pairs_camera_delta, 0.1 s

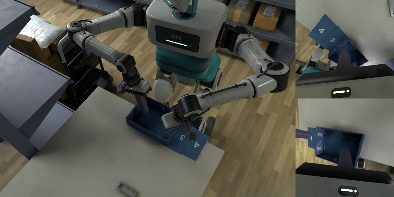R -10 54 1151, 29 73 62, -78 -19 59, 0. L 95 119 1047, -14 37 92, -91 31 -27, 0. Base. Camera 1879, -8 -58 -81

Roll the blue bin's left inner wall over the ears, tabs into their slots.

R: position x=+16 y=+32 z=+19 rotation rx=-0.8 ry=+6.7 rz=-4.9 grip=+1 | L: position x=+31 y=+7 z=-3 rotation rx=-0.7 ry=+1.2 rz=+9.1 | base forward=+0 left=+0 turn_left=+0.0
